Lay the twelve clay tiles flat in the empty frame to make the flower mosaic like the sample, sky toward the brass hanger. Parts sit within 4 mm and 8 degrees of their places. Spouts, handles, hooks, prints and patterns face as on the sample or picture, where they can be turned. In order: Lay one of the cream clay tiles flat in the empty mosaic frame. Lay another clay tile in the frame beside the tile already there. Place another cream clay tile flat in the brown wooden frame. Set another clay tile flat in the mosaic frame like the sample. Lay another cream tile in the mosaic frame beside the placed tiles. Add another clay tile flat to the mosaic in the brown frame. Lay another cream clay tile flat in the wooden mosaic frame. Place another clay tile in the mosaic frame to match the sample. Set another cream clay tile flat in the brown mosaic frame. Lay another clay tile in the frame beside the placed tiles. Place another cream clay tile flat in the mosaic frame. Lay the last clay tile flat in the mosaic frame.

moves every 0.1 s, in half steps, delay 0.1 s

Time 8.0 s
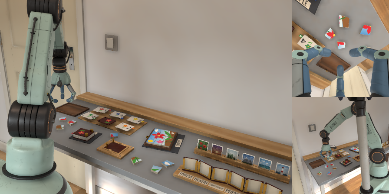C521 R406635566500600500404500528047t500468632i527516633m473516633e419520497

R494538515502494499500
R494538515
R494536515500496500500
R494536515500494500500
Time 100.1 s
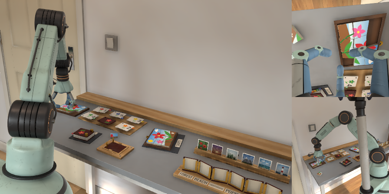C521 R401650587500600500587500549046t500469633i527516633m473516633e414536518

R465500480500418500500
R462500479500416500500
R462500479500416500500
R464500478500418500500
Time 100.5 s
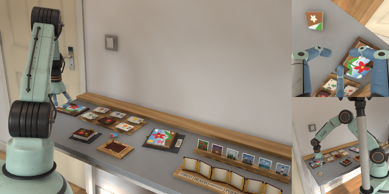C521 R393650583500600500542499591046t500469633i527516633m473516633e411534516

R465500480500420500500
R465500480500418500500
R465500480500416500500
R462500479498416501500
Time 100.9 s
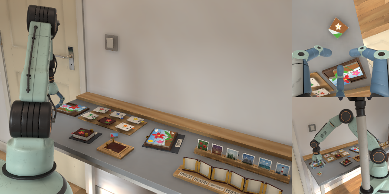C521 R384650578500600501473500596047t500469633i527516633m473516633e407532514

R465500480498422501500
R470504483500432500500
R477508488500446500500
R482514491500462500500
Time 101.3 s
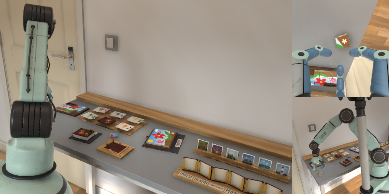C521 R377651573500600500427500568047t500469633i527516633m473516633e405532513

R491516495500476500500
R496510498
hold
hold
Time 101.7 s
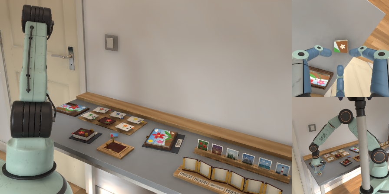C521 R375653573500600500417500556047t500469633i527516633m473516633e404533514

hold
R500506500
R499514498500498500500
R499522498
R500526500
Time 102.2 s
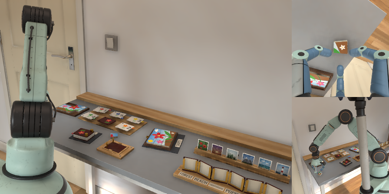C521 R375655572500600500417500556047t500469633i527516633m473516633e403534515

R500520500
R500510500
hold
hold
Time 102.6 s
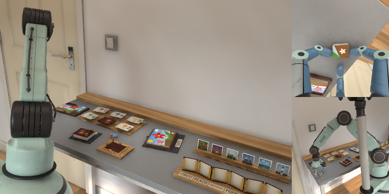C521 R375659572500600500417500556047t500469633i527516633m473516633e403535517

Rt500503500i495497500m505498500
hold
Rt500504500m505498500
Rt500502499i499499499m501499499
Rt500503499i497498498m502499499
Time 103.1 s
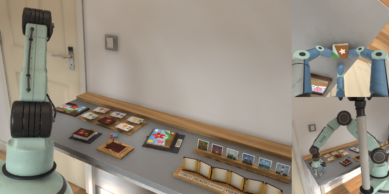C521 R375659572500600500417500556039t500471633i523514633m477514633e403535517

Ri497497498
Rt500503499m502499499
hold
hold
R500490500
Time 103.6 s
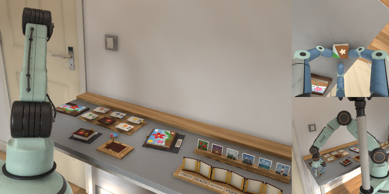C521 R375659572500600500417500556037t500472633i523515633m479513631e403535517

R501478502
R507466502501494502500
R515462506500486500500
R534472513500470500500
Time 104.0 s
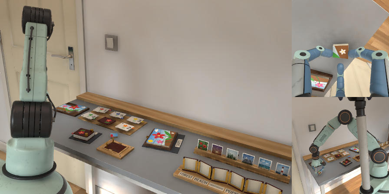C521 R375654573500600500416500554037t500472633i523515633m479512631e404533514

R552490522500456500500
R569498531500440500500
R583500538500426500500
R591500539502420499500
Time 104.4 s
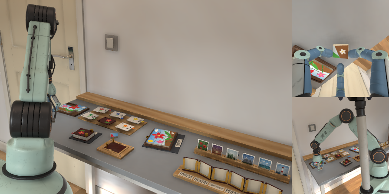C521 R388651578500600500402500518037t500472633i523515633m479512631e411533515

R590500537502422499500
R579500533502430499500
R561502527502444499500
R544506519500460500500
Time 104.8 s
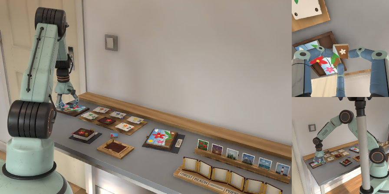C521 R405651585500600500405500470037t500472633i523515633m479512631e416535517

R527510511500476500500
R512508505502490499500
hold
hold
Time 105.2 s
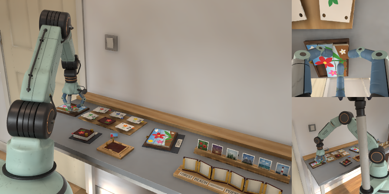C521 R412652588500600500413500451037t500472633i523515633m479512631e419537519

hold
hold
R498508501500498500500
R498516501
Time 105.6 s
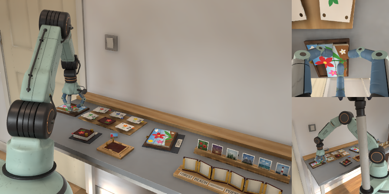C521 R411653588500600500413500451037t500472633i523515633m479512631e419537519

R498516501
R500512500
R498506501
R500502503
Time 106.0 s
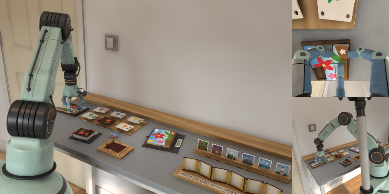C521 R411656588500600500413500450037t500472633i523515633m479512631e419539521

R500500503
R500502503
R498504501
R500506500i498497499
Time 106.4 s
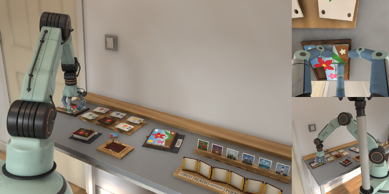C521 R411656589500600500413500450037t500472633i523515633m479512631e419539521

Rt500501500i499499500
R500502500t500499500i501501500m499501500
Rt500496500i503502499m497502500
Rt500495500i504502499m496502500
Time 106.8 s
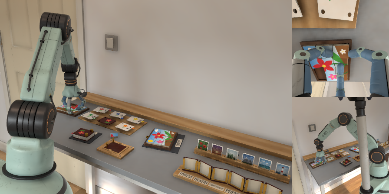C521 R411657589500600500413500450039t500472633i524516633m478513631e418539521

hold
Rt500497501i502501500
hold
Rt500498501
Rt500498501
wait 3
R500490500
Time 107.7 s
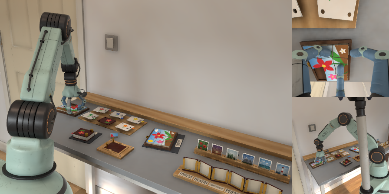C521 R411656589500600500413500450046t500467633i527517633m475514631e418539521

R502478499
R506462495500502500500t500501500i500499500m498501500
R515454487501506502500m498501501
R530464473501514504500t500502499m498501501
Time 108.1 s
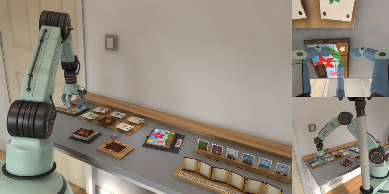C521 R412651588500600500413500451047t500467633i527517633m475515631e419535517

R545482458502520506500i500499500
R564494442506528508500
R578498431508532509500
R587500423509536511500
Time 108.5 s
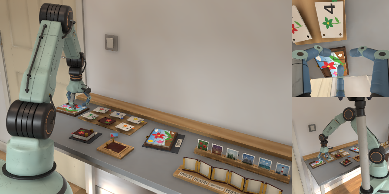C521 R423647578495600505406497467047t500468633i528516633m473516632e426527507

R587500421510536510500
R589500419512538508500
R587500421511538507500
R589500419509538505500
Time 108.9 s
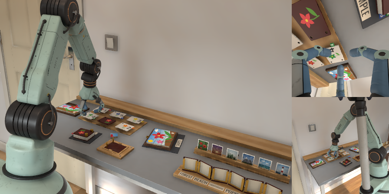C521 R439647563490599514401491490047t500468633i528516633m473516632e431522497

R587500421509536505500
R584502423507536502500
R581504426503534500500
R569514436500530500500
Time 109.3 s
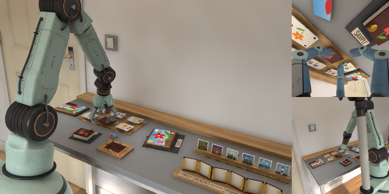C521 R460647544492597525403487520047t500468633i528516633m473516632e435517485

R555524450499524498500
R537524467499516498500
R523520478499510498500
R510512490
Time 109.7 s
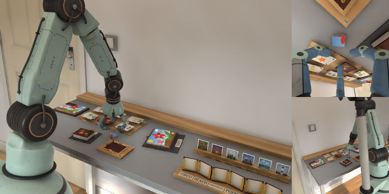C521 R471651534496596526407486535047t500468633i528516633m473516632e439518485

hold
R500500500
hold
Rt500500501
